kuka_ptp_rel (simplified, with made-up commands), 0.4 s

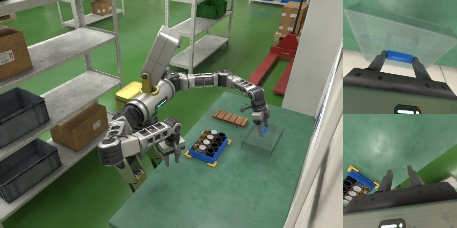R joints 121 60 -109 138 -74 85 -75, 291 -200 142, 0 0 -100, -51 -86 0, 40. L joints 92 39 -80 81 76 -84 37, 596 216 170, 38 -2 -93, 6 100 0, 70. Torso joints 389. Base. Camera 758 -1018 1059, -41 71 -57, 86 51 1

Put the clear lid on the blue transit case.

R: PTP_REL {A1 1.80, A2 -0.25, A3 -1.30, A4 -0.14, A5 0.85, A6 -0.44, A7 -0.35}
L: PTP_REL {A1 0.85, A2 6.42, A3 0.29, A4 24.01, A5 0.93, A6 -5.46, A7 18.23}
L: GRIP(59.4)
SET_torso({t1 -2.8})
